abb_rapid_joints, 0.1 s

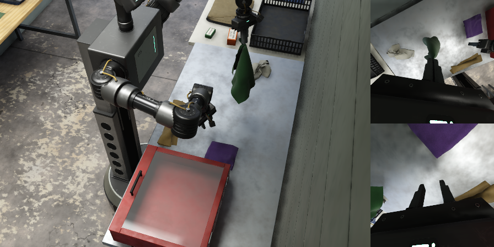R joints 90 15 -109 115 -58 -14 35, 433 -33 110, 7 26 -96, -47 -84 -27, 37. L joints 138 35 -119 109 -70 30 -51, 511 254 415, 15 -10 -98, -54 -84 0, 2. Torso joints 839. Base. Camera 798 -1168 1545, -25 59 -77, 93 36 -3
T_ROB_R: MoveAbsJ [90.5,14.8,-108.9,115.1,-57.9,-13.8,35.0], vmax, fine, tool0;
T_ROB_R: g_MoveTo 37.1;
T_ROB_L: MoveAbsJ [138.2,35.4,-118.9,108.7,-70.1,30.5,-51.1], vmax, fine, tool0;
T_ROB_L: g_MoveTo 1.8;
Set_torso [839.3];
Set_base [0.0,0.0,0.0];

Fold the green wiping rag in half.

T_ROB_R: MoveAbsJ [90.4,14.8,-108.9,115.0,-57.9,-13.7,35.0], vmax, fine, tool0;
T_ROB_L: MoveAbsJ [138.1,35.5,-119.0,108.6,-70.0,30.5,-51.4], vmax, fine, tool0;
T_ROB_L: g_MoveTo 0.0;
Set_base [0.1,0.0,0.0];
